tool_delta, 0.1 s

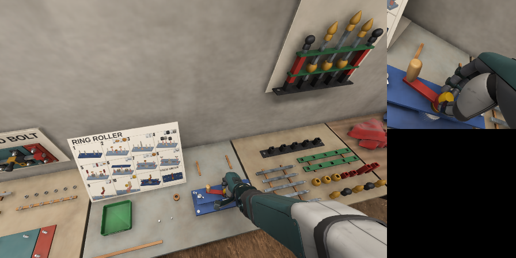R 128 663 256, -11 99 1, 7 0 100, 13, tips 14 32 124, 24 59 125, 6 61 125. Base. Head 66 49. Camera 773, 0 76 66, 100 0 0

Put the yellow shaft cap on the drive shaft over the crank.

R500500500500500500487t501504499i500497499m500498499 B500500500 E499500
